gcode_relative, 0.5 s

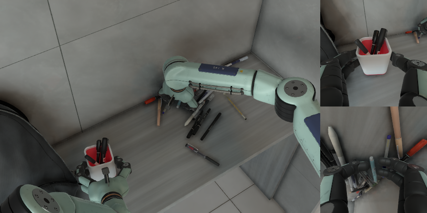R 820 -266 12, 28 -25 -93, 88 44 14, 17, tips 0 -21 158, 15 19 160, -15 19 160. L 692 121 72, 89 -22 -41, -24 -97 0, 77, tips 0 52 177, 15 -48 178, -15 -48 178. Camera 61 307 1105, 54 -35 -76, -54 -84 0

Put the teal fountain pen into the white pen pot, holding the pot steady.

T1 G91 G1 X-0.2 Y0.1 Z-0.2 A0.3 B0.2 C0.0 S9.4
T1 M100 (thumb) 0.0 6.0 0.8
T1 M100 (index) 0.0 -5.1 0.1
T1 M100 (middle) 0.0 -5.1 0.1
T2 G91 G1 X0.0 Y0.0 Z0.0 A0.0 B0.0 C0.0 S62.1
